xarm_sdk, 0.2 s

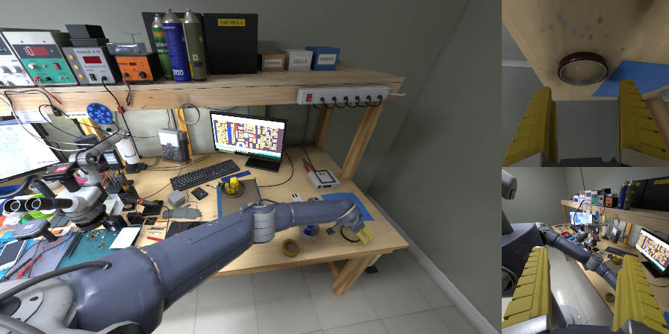R 347 -231 640, 3 99 -13, 99 -5 -14, 110. L 716 -255 41, 41 -46 -79, 74 68 -1, 102. Camera 102 29 740, 76 27 -59, 34 -94 0
right.set_servo_cartesian([347.2, -230.7, 640.3, -133.1, -78.9, 40.9])
right.set_gripper_position(849)
left.set_servo_cartesian([715.9, -255.2, 41.5, -179.6, 38.0, 132.8])
left.set_gripper_position(788)

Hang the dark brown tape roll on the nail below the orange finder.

right.set_servo_cartesian([347.1, -230.9, 640.3, -133.1, -78.9, 40.9])
left.set_servo_cartesian([715.4, -254.3, 22.6, -179.6, 38.0, 132.9])
left.set_gripper_position(787)
